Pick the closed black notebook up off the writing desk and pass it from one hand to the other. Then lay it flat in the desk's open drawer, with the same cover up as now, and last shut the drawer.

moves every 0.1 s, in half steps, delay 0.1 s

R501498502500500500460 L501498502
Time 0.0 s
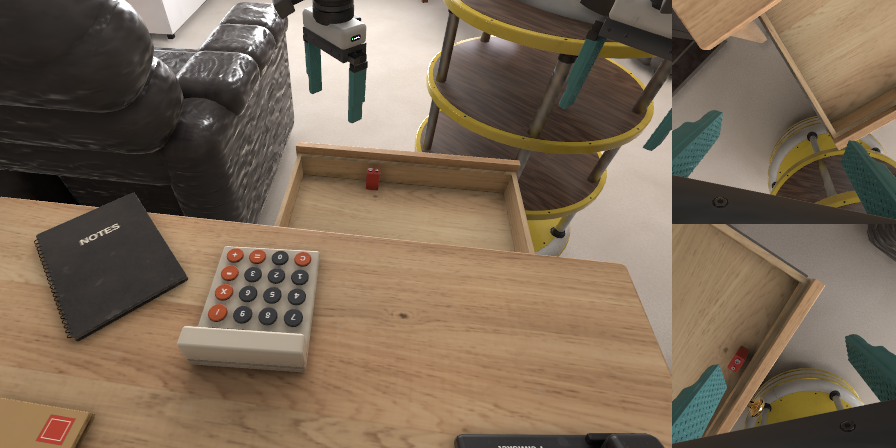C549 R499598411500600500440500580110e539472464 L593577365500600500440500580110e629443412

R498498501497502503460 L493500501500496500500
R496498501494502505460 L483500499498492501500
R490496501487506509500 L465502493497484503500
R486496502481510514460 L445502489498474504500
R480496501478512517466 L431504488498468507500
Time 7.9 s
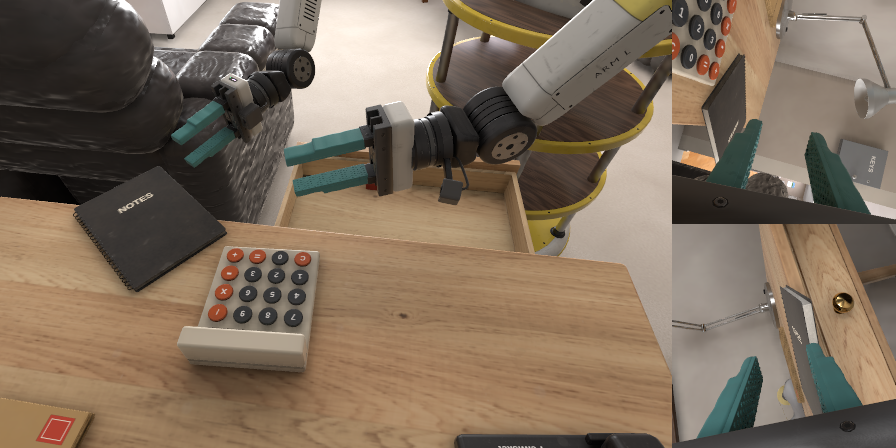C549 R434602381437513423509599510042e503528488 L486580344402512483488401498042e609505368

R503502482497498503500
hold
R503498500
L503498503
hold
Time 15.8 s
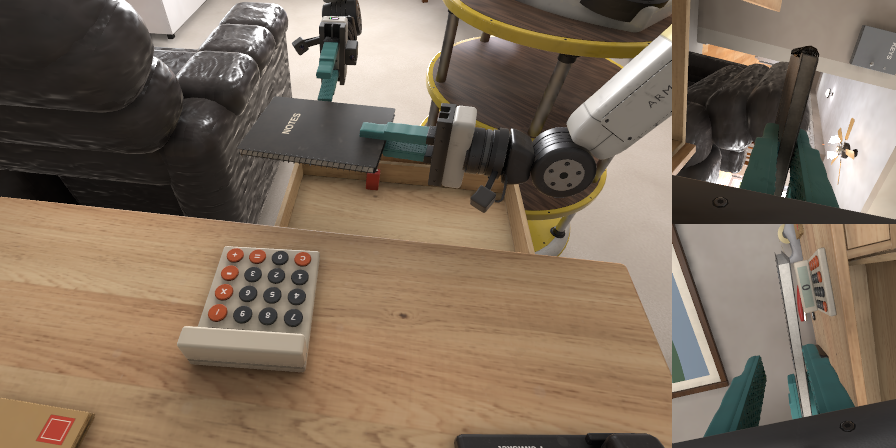C549 R496585404488503401500600503036e501505511 L511588372404508529493400502013e620508364

R562564560516484500500 L577572491494484478500
R566570554517484501500 L566578493494486478500
R564568553517484501500e496516495 L544584496494490478500
R552554545514486501500 L523582502497494479500
R536536530510490499500 L503572503498496483500
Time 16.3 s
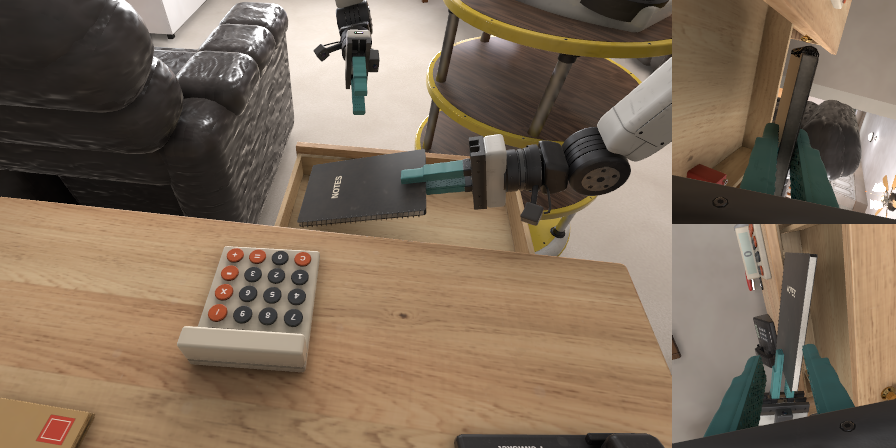C549 R512603420502518402498598518036e500508515 L527611370406531515470405505013e626508362

R521520519506494500500 L496554501496498490500
R509508508 L497530503499500496500
L498512501
hold
hold
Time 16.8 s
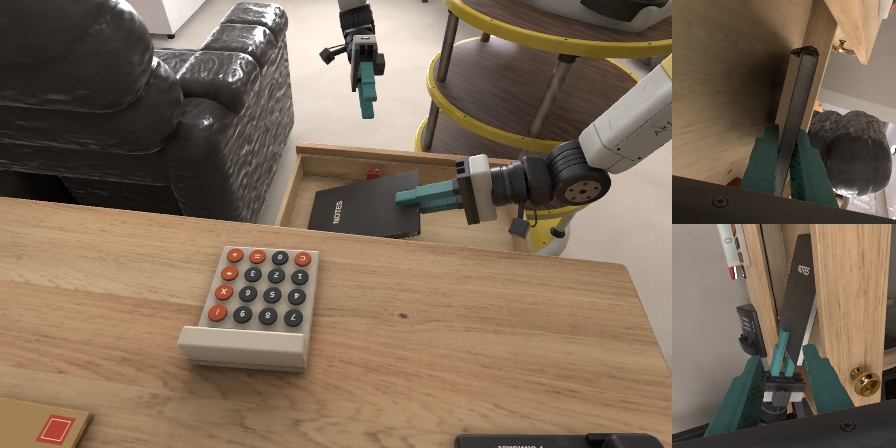C549 R516607423506522403497598521036e500509515 L526621370408537514463407505013e622514362

R501498502
hold
L501498502499500498540
L501498502499500498540
L501498502500500500540
L501498502498500501540
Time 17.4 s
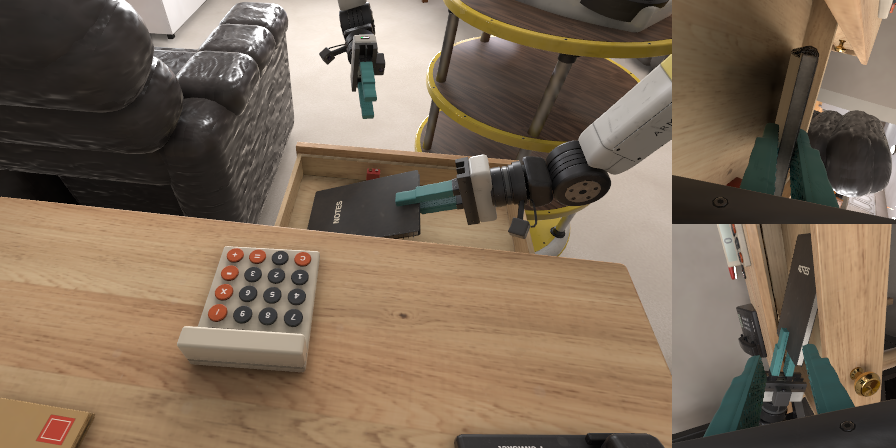C549 R516607423506522403497598522036e500509515 L526621370408538514463407505013e622514362

L501498502498500501540
L501498502500500500528
hold
hold
R504506502502498499464 L501500502499500496500
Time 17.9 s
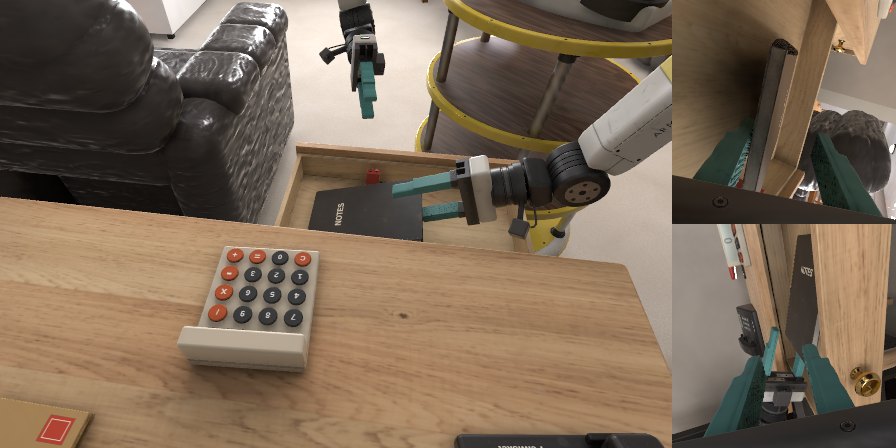C549 R516607423506522403497598522036e500509515 L526621370408537514463407505053e622515362

R510516499504496499500 L503504500498500491500
R517534498508492501500 L503510500498500486500
R526554496511488501500 L504518502497500479500
R532568494514488501500 L503522503494500471500
R529574491514488501500 L503526500495500467500
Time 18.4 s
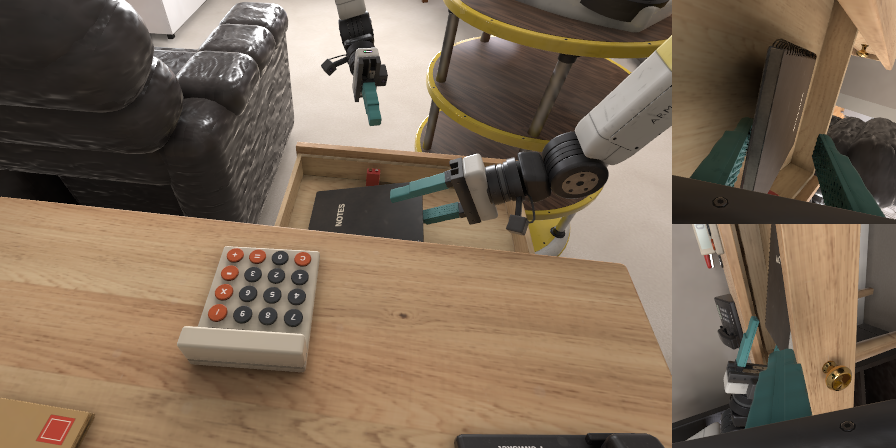C549 R521617422513529405495596528000e500513512 L527625370414550513451413507056e619510364

R522568489511490501500 L506524500495500467500
R514556485508494501500 L510522499495500470500
R505540485 L517516498496500474500
R499524490 L524508497497500481500
R500510494 L533502498497500487500
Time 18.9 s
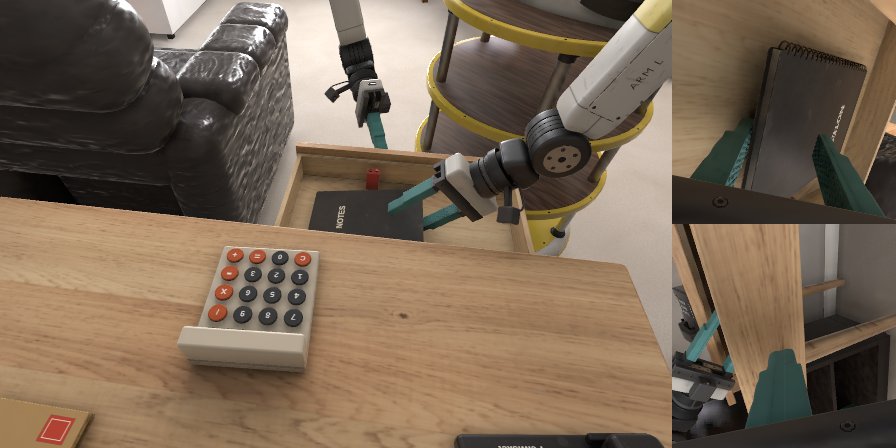C549 R524633418519536408493593535000e499524503 L530631369431572510429430510056e610501369

R502502499 L537498497498500491500
L539484496499500496500
L539464496499500496500
L538444499
L540426497
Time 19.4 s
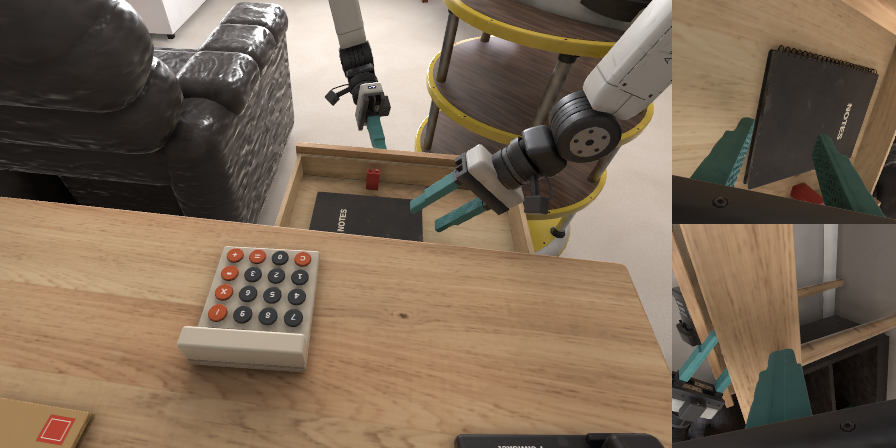C549 R524634418518536408493593535000e499525503 L540626368436576509424435511055e613494370

L543416495
L549414495
L550418496
L549424495
L541440496502502499500
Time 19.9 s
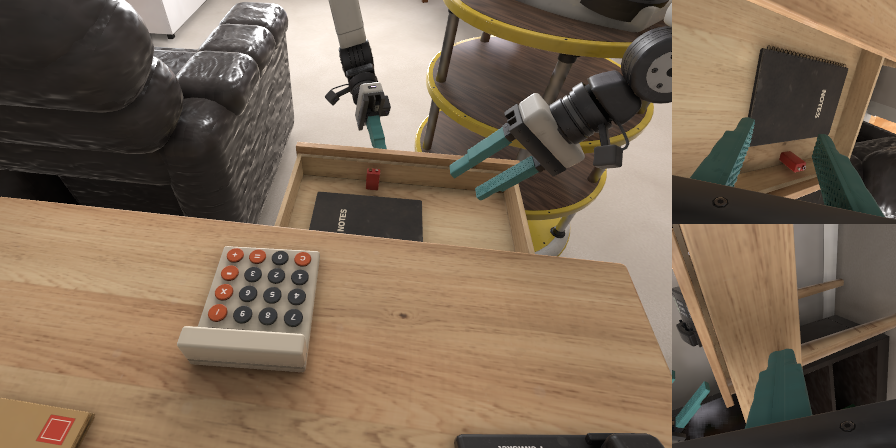C549 R524634418518536408493593535000e499525503 L552603366436576509424435511055e625473379

L528458499
L516476500
hold
hold
L501500502
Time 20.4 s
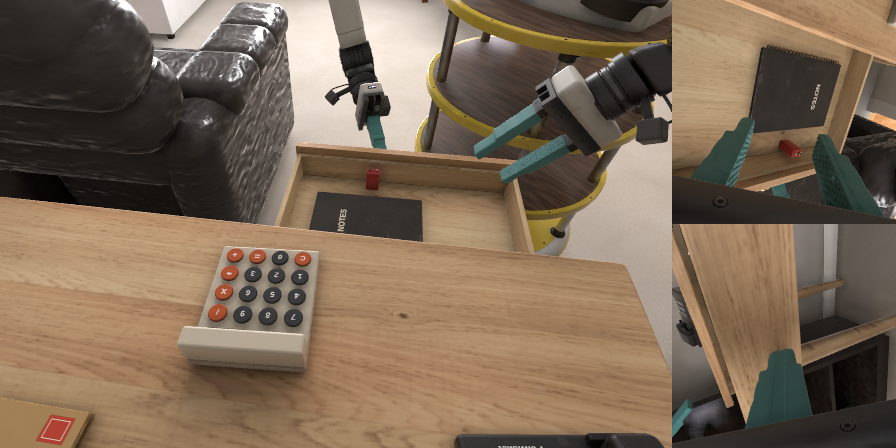C549 R524634418518536408493593535000e499525503 L558596365437577510424436511055e628464385

hold
hold
hold
L501500502
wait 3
R500500494
R500500487
R497498479
R495498467
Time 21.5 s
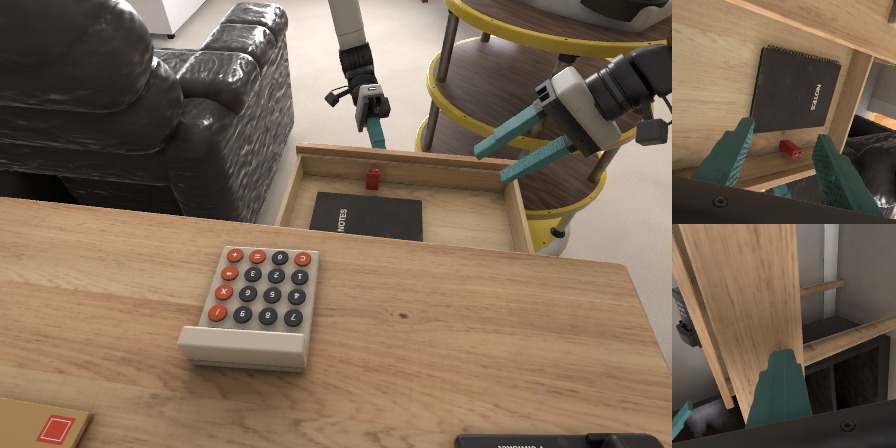C549 R524634415518536408493593535000e500526502 L558596365437577510424436511055e628464385

R493500453
R493500440
R488500415500502500500
R486500401498504501500
R486500398
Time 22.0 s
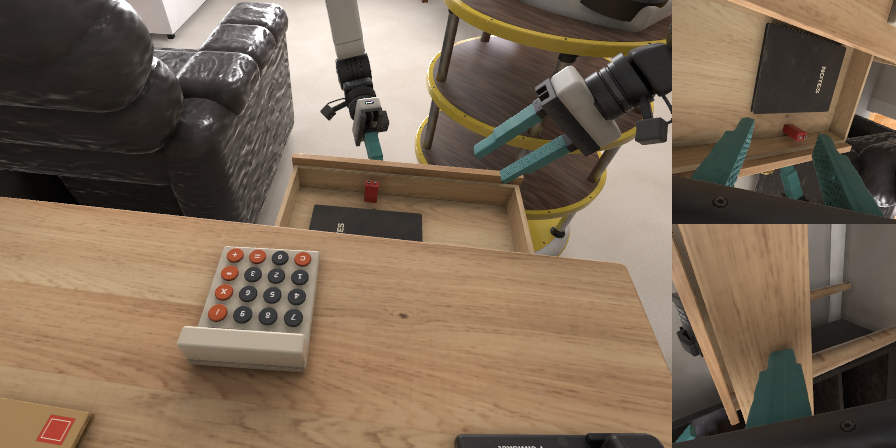C549 R522634400518536408493593535000e501527494 L558596365437577510424436511055e628464385

R484500400500504500500
R486500398500506500500
R485500397
R485500400500504500500
R485500400500504500500
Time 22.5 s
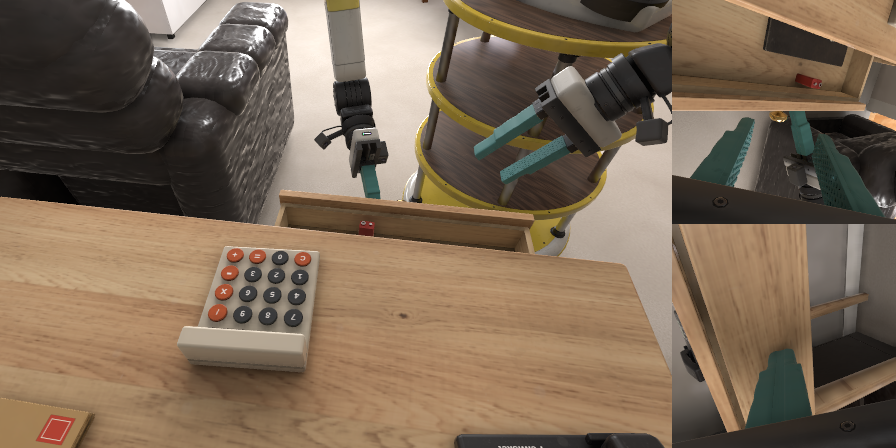C549 R518634373515535407494594534000e507532479 L558596365437577510424436511055e628464385

R485498400500504500500
R486498401500506500500
R485498407
R488498415498504501500
R489498433
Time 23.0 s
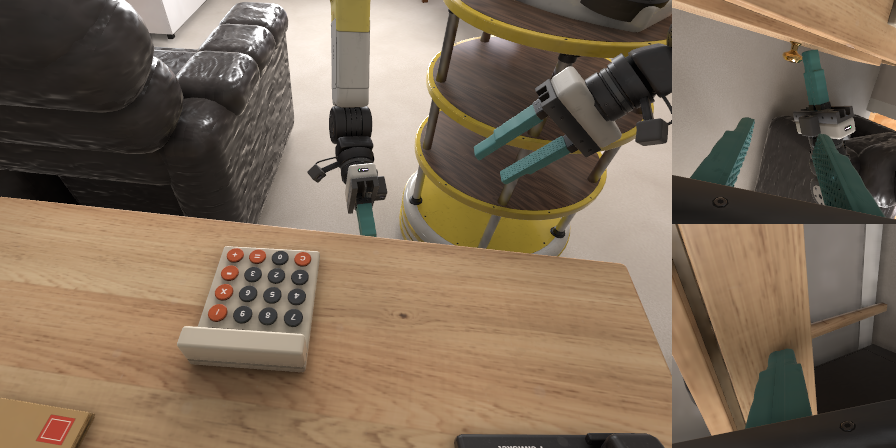C549 R514634348512535407496594534000e515539465 L558596365437577510424436511055e628464385

R492498448
R493498458
R494498466
R496498474
R502500499500500500510
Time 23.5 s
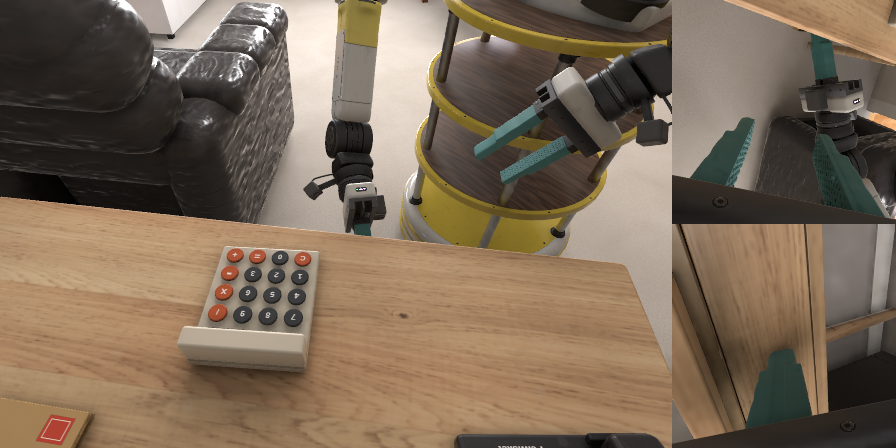C549 R512634337511534407496594534000e521544458 L558596365437577510424436511055e628464385

R506500500500500500505
hold
hold
hold
R500492500
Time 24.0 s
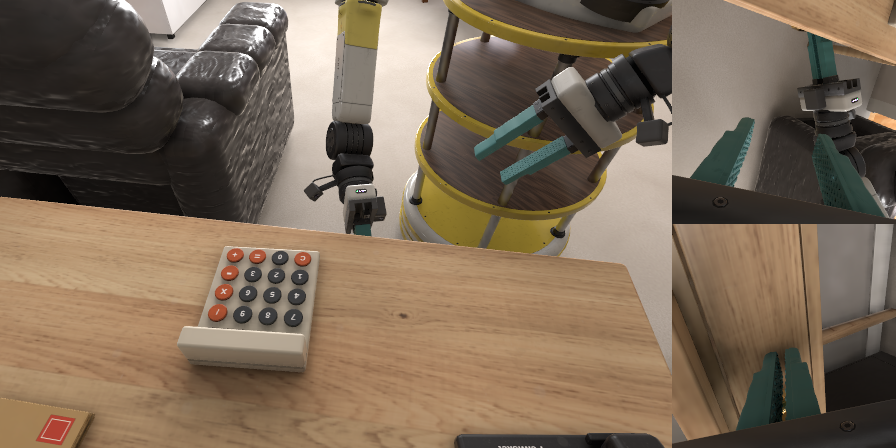C549 R513634337511534407496594534000e522545457 L558596365437577510424436511055e628464385

R501496507
R504496517
R506494534
R506490553
R508486570500498500540
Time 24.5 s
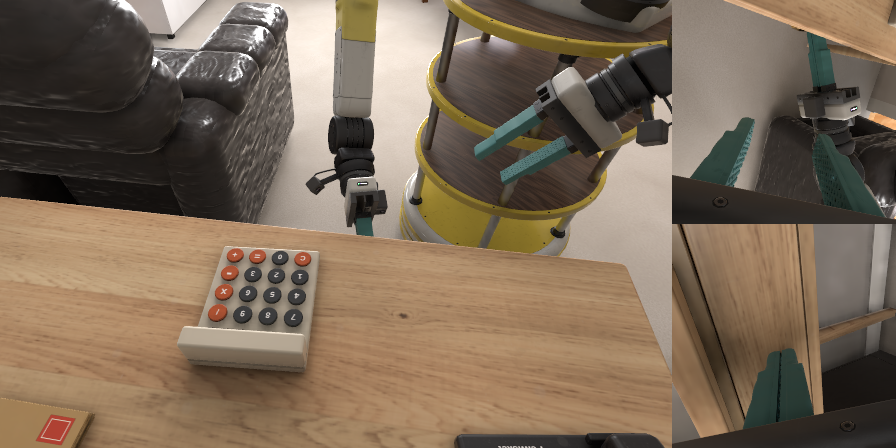C549 R513633342511534407496594534000e519542460 L558596365437577510424436511055e628464385

R510480582500498500540
R510476584500500500540
R509474577499500498540
R508478564499498498535
R505484546500498500500
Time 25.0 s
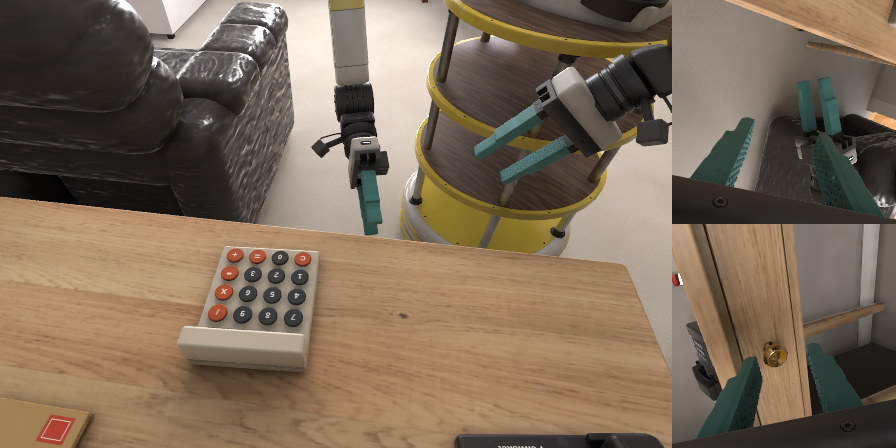C549 R516628363511534407496594534053e510531473 L558596365437577510424436511055e628464385

R505490527
hold
R501498504
hold
hold
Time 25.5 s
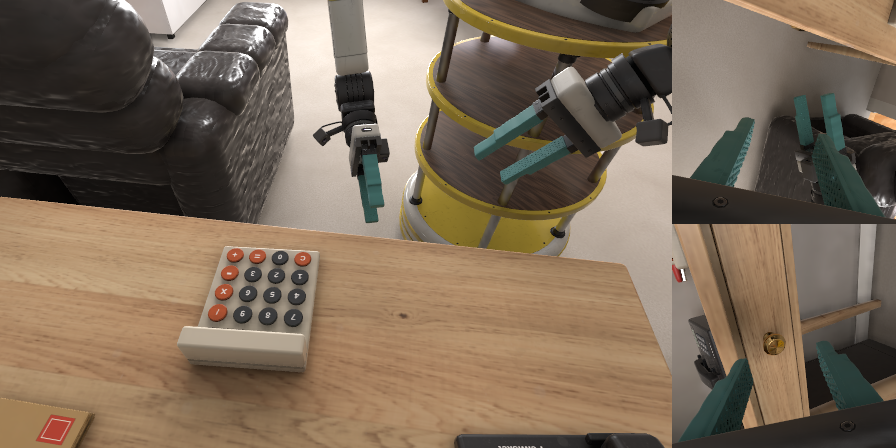C549 R516626368511534407496594534060e508527477 L558596365437577510424436511055e628464385

hold
hold
hold
hold
hold
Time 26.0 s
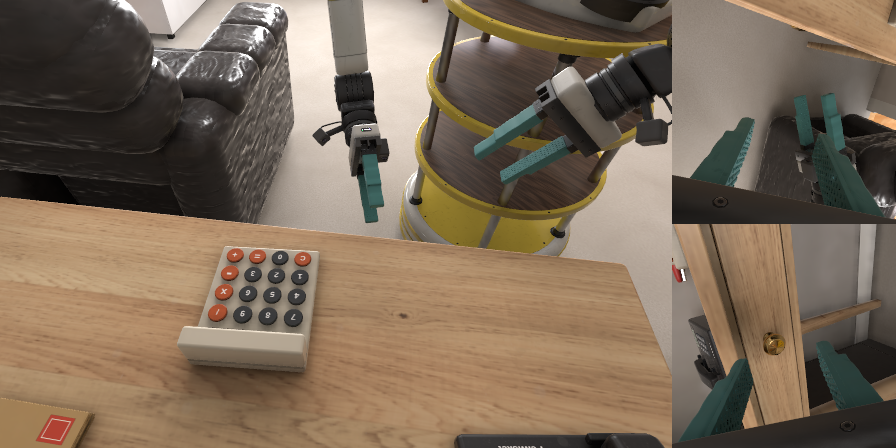C549 R516626368511534407496594534060e508527477 L558596365437577510424436511055e628464385

hold
hold
hold
hold
hold
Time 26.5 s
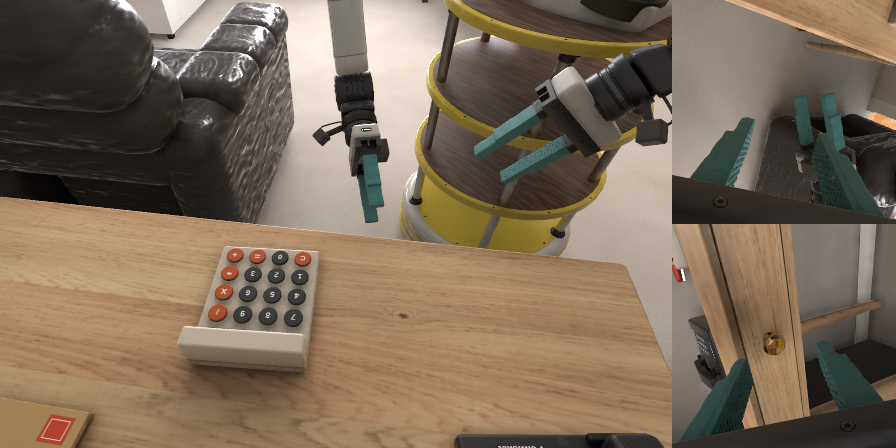C549 R516626368511534407496594534060e508527477 L558596365437577510424436511055e628464385

done
